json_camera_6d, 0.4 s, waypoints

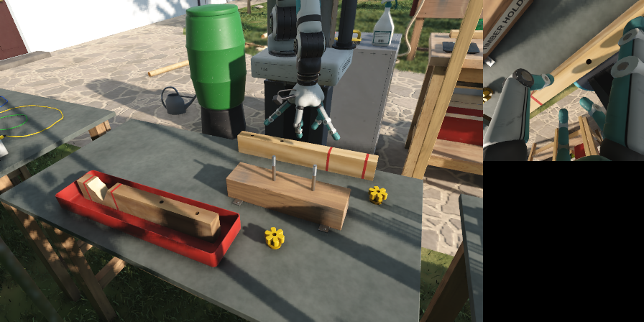R 198 -104 943, 6 82 56, 50 -51 70, 61, tips 0 -38 147, 113 -37 129, 23 31 147, -22 31 147, -111 -36 131. Base. Camera 584, -6 -83 -56
{"arm": {"position": [0.198, -0.104, 0.943], "rotation": [-0.867, -0.240, 0.437, 0.495, -0.512, 0.702], "gripper": 0.061, "thumb": [0.000, -0.038, 0.147], "index": [0.113, -0.037, 0.129], "middle": [0.023, 0.031, 0.147], "ring": [-0.022, 0.031, 0.147], "little": [-0.111, -0.036, 0.131]}, "base": [0.000, 0.000, 0.000]}

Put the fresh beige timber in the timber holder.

{"arm": {"position": [0.202, -0.050, 0.977], "rotation": [-0.905, -0.194, 0.380, 0.422, -0.530, 0.736], "gripper": 0.060, "thumb": [0.000, -0.036, 0.147], "index": [0.113, -0.037, 0.129], "middle": [0.022, 0.029, 0.147], "ring": [-0.022, 0.031, 0.147], "little": [-0.113, -0.037, 0.128]}, "base": [0.000, 0.000, 0.000]}
